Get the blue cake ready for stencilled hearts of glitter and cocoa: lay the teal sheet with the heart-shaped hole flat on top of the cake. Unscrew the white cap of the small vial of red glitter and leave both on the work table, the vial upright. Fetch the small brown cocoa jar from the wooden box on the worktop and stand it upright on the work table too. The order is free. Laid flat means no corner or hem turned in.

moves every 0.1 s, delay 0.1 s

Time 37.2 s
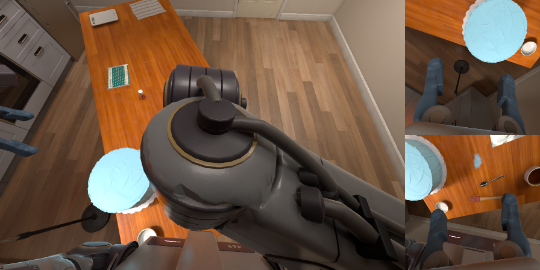C568 R494576275489599505593508535072e544528232 L408568279501600504546503411072e437524229

hold
B498501504
B494505513
B487510526
B480515540
B474519552
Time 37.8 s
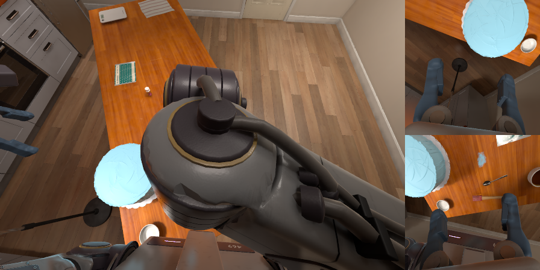C569 R485574271489599505592508539072e537526231 L399565273501600504550503413072e430521223

B470522561
B466524568
B463526574
B461527576
B462526576
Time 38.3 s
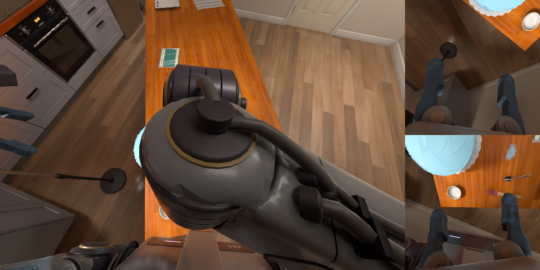C569 R485574270489599505591508540072e538526230 L399566270501600504551503414072e432522221

B463525573
B466524569
B469522561
B474518552
B480514540
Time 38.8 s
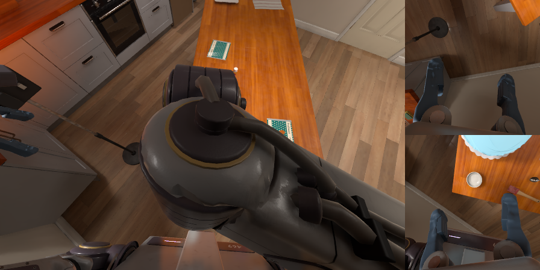C569 R490574271489599505592508539072e543526231 L405566272501600504550503414072e436522222

B487510528
B494505514
hold
hold
hold
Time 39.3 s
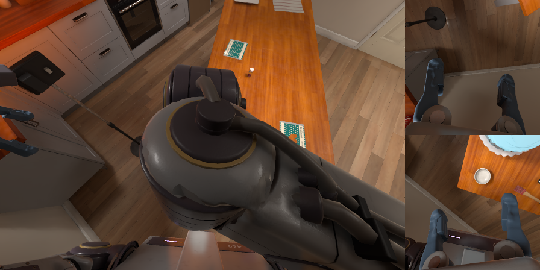C568 R496575273489599505592508537072e548527232 L411567276501600504548503412072e441522226

hold
R503502501500500500460 L502502502501500499500
R518511505503502500460e522503511 L511515510504497495500e512500503
R536521510506505500460e543507517 L521530519508494490500e519501507
R550529513508506500500 L529541526511492486500
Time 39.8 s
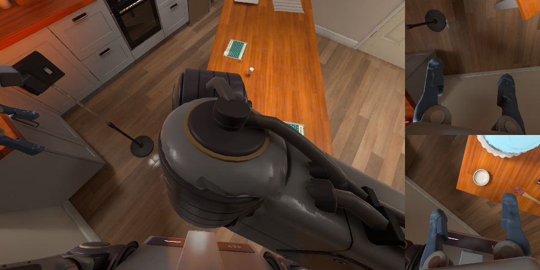C568 R501578275489599508593508535068e555528235 L413571279506599508551504414072e444523227

R555531515508507499460 L531544528512492485500
R555532515508507499460 L531544529513491484500
R555532515508507499461 L531544529513491484500
R555532514509507499500 L531544529513491484500
R555532514509507499500 L531544529513491484500
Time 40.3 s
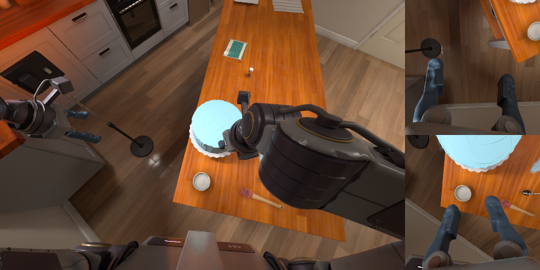C568 R525592282491597522596504526024e578534238 L427591292527592528563505422072e449525234

R555532514509507499500 L531544529513491484500e500511524
R555532514508507499500 L531544529513491484500
R555531514509507499500 L531543529513491484500
R555531515509506499500 L531543529514491484500
R555532515509507499500 L531543529514490484500
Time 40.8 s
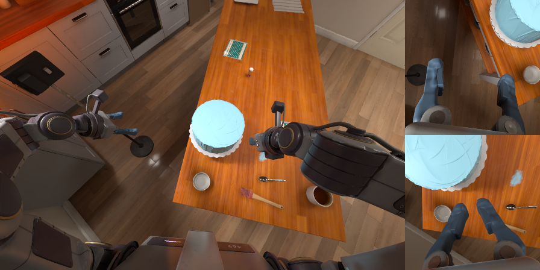C568 R549606289494593535599500517012e596544235 L440610305542577548573503432072e446531246

R555532515509507499500 L529541527513491485500
R555532515509507500500 L520528519509493490500
R556532514509507499500 L510514509
R556531514509507499500
R556531514509507499500
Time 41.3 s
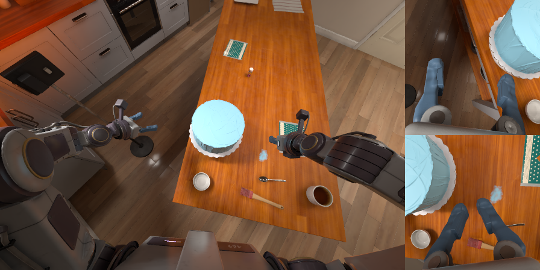C568 R575621296498588548600499506012e611559229 L448621312547565560579500439072e442538255

R556531515509507499500 L500500500500500499500
R557532515509507499500
R557532515509507499500
R557531515509508499500
R557531515509508499500
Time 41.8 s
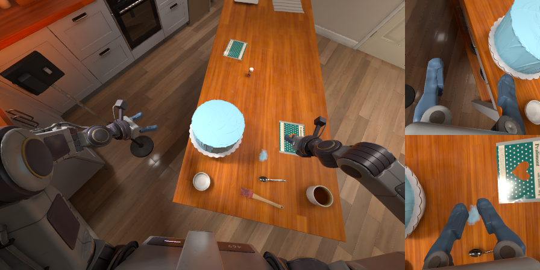C568 R599635303504581559600499495012e619574220 L448621312547564560579500439072e442538255

R557531514509507499500
R558531514509507499500
R558531514510507499500
R558531515510507499500
R554529514509507499500
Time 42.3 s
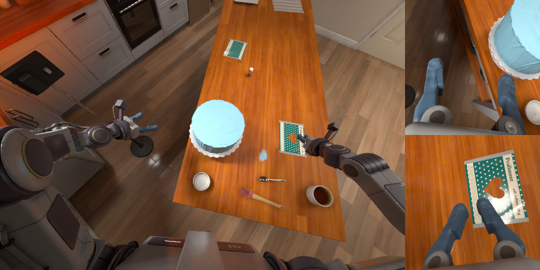C568 R621648309510574567599500485012e620581218 L448621312547564560579500439072e442538255

R538519510507504498500
R520508505
hold
hold
hold
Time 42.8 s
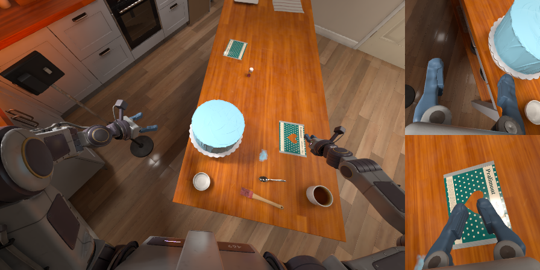C568 R631653311513570571598500482012e619582221 L448621312547564560579500439072e442538255

hold
hold
hold
R501500501
R501500501500501501500
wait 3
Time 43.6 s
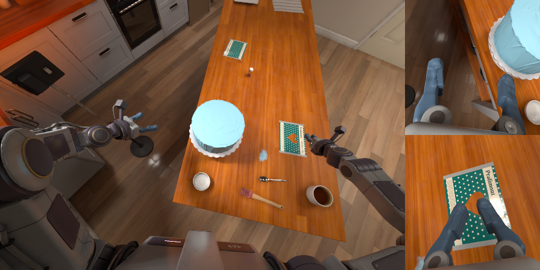C568 R631653312513570571598500481012e619582222 L448621312547564560579500439072e442538255

R497510494493499501500
R494520488485499503500
R493527484480500504500
R493529482478500504500
R493529481478500504500
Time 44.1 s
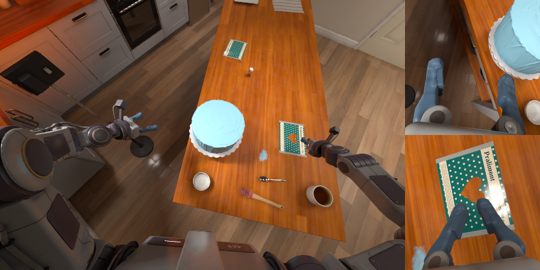C568 R629661307510583556598500482012e617581227 L448621312547564560579500439072e442538255

R492529482478500504500
R492528482478500504500
R493528483479500504500
R494526485482500504500
R495524489487500503500
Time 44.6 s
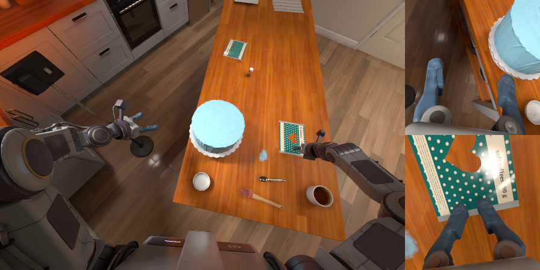C568 R626674299505596527598500482012e611582240 L448621312547564560579500439072e442538255

R497521493492500501500
R499519496
R500512499
R500506500
hold
